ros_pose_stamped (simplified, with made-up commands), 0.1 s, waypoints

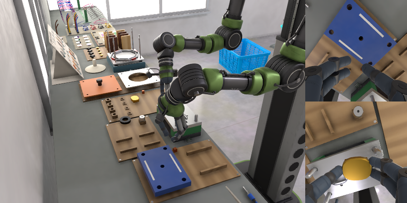R 500 -105 140, 0 -1 -100, -25 -97 1, 43, tips 0 -30 145, 12 30 146, -12 30 147. L 597 169 166, 0 0 -100, 58 -82 0, 18, tips 0 18 145, 12 -17 146, -12 -17 146. Base. Camera 884 830 737, -28 -81 -52, -94 34 -3
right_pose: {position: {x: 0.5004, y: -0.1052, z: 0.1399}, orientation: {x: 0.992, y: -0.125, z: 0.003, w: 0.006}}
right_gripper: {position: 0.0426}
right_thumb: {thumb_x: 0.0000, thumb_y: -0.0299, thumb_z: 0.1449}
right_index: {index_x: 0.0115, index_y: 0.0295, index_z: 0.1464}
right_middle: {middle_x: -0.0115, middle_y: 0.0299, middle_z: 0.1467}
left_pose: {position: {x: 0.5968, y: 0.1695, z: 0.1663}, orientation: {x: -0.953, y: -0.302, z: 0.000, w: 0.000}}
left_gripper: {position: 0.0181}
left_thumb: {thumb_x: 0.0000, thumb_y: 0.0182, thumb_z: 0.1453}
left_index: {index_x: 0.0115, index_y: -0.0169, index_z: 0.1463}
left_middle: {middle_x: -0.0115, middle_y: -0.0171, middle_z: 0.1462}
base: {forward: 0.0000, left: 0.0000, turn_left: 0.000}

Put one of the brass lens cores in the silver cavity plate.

right_pose: {position: {x: 0.4750, y: -0.0608, z: 0.1400}, orientation: {x: 0.998, y: -0.064, z: -0.002, w: 0.001}}
right_gripper: {position: 0.0278}
right_thumb: {thumb_x: 0.0000, thumb_y: -0.0135, thumb_z: 0.1401}
right_index: {index_x: 0.0115, index_y: 0.0165, index_z: 0.1434}
right_middle: {middle_x: -0.0115, middle_y: 0.0168, middle_z: 0.1431}
left_pose: {position: {x: 0.5976, y: 0.1689, z: 0.1661}, orientation: {x: -0.953, y: -0.301, z: -0.001, w: 0.000}}
left_gripper: {position: 0.0187}
left_thumb: {thumb_x: 0.0000, thumb_y: 0.0185, thumb_z: 0.1454}
left_index: {index_x: 0.0115, index_y: -0.0172, index_z: 0.1464}
left_middle: {middle_x: -0.0115, middle_y: -0.0174, middle_z: 0.1463}
base: {forward: 0.0003, left: 0.0002, turn_left: 0.001}
